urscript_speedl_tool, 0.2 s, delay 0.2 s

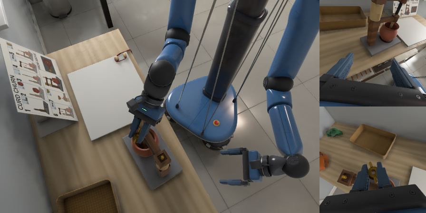R -85 709 239, -37 71 -60, -85 0 53, 23. L 218 842 166, -82 57 10, 12 1 99, 94. Base. Camera 1054, -1 90 44, 100 2 0

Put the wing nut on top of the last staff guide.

speedl(in_tool([-0.003, -0.003, 0.000, 0.00, 0.00, 0.00]), a=5) # right
rq_move(254) # right
speedl(in_tool([0.000, 0.000, 0.000, 0.00, 0.00, 0.00]), a=5) # left
rq_move(0) # left
set_base([0.000, 0.000, 0.00])
